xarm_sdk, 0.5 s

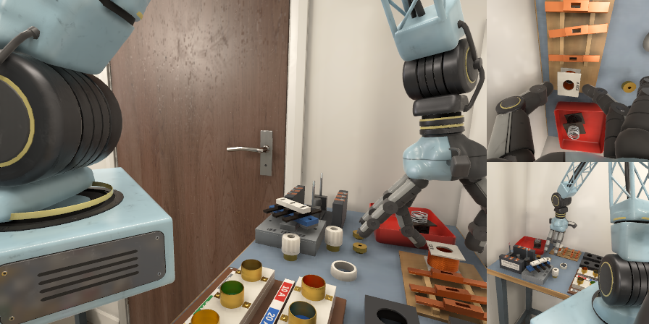R 614 -217 62, 6 -11 -99, -51 85 -13, 54, tips 0 -40 176, 30 125 157, 0 38 178, -30 124 157. Camera 88 -397 264, 53 83 -17, 84 -54 0
arm.set_servo_cartesian([613.8, -217.1, 62.3, -172.6, -0.2, -148.8])
arm.set_gripper_position(302)
arm.move_thumb(0.0, -39.8, 176.4)
arm.move_index(30.3, 124.8, 156.7)
arm.move_middle(0.0, 37.6, 178.4)
arm.move_ring(-30.3, 124.4, 157.3)

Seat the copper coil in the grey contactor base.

arm.set_servo_cartesian([614.9, -218.4, 45.2, -173.0, -0.1, -148.8])
arm.set_gripper_position(306)
arm.move_thumb(0.0, -40.8, 175.3)
arm.move_index(30.3, 124.7, 156.8)
arm.move_middle(0.0, 38.2, 178.4)
arm.move_ring(-30.3, 124.3, 157.3)
